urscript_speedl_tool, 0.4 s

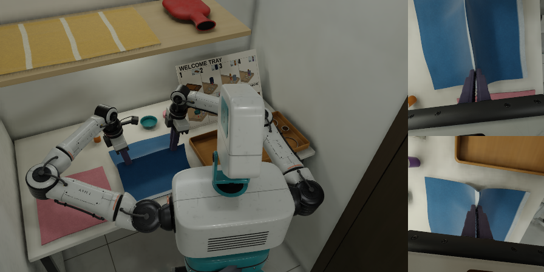R -95 1003 989, -13 99 -6, 43 0 -90, 4. L -270 1003 906, 15 99 8, 43 0 -90, 5. Base. Camera 1085, 2 69 73, 100 -3 0

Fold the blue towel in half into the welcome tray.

speedl(in_tool([0.000, 0.076, -0.182, 0.00, 0.00, 0.00]), a=5) # right
rq_move(255) # right
speedl(in_tool([0.057, 0.077, -0.172, 0.00, 0.00, 0.00]), a=5) # left
rq_move(243) # left
set_base([0.000, 0.000, 0.000])
